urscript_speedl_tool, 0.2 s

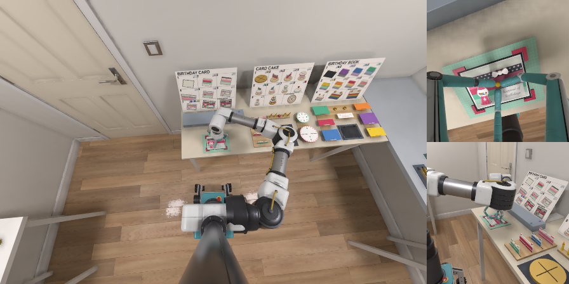R 20 990 378, 0 100 0, 74 0 -68, 12, tips 0 -12 167, 11 6 167, -11 6 167. Base. Camera 984, 0 93 36, 100 0 0

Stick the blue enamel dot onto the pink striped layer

speedl(in_tool([0.086, 0.005, -0.066, 0.00, -0.01, -0.09]), a=5)
rq_move(224)
set_thumb([0.000, -0.027, 0.003])
set_index([0.019, 0.015, 0.000])
set_middle([-0.019, 0.010, 0.000])
set_base([0.000, 0.000, 0.00])
